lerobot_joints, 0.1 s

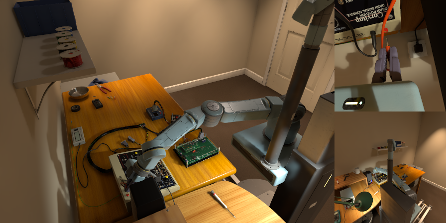R joints -71 83 77 43 -108 59 12, 59 828 126, -2 63 -78, -100 -3 0, 7. Torso joints 480. Camera -519 902 896, 74 -33 -58, -42 -91 -2
{"j1.pos": -71.3, "j2.pos": 83.3, "j3.pos": 76.7, "j4.pos": 42.9, "j5.pos": -108.3, "j6.pos": 58.8, "j7.pos": 12.1, "grip.pos": 9, "t1.pos": 479.8}

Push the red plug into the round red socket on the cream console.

{"j1.pos": -71.5, "j2.pos": 83.6, "j3.pos": 76.3, "j4.pos": 42.5, "j5.pos": -108.5, "j6.pos": 58.5, "j7.pos": 12.2, "grip.pos": 0, "t1.pos": 479.8}
